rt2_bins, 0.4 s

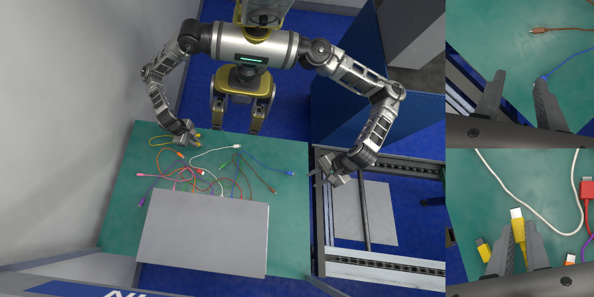R 324 -181 77, 7 48 -87, 99 -11 2, 14. L 444 314 191, 19 -28 -94, -82 -57 0, 34. Base. Camera 667 -42 971, -35 -1 -94, -14 99 4

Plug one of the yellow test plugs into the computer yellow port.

0 174 146 153 129 128 41 255 128 128 128 128 128 128 177 128 128 128
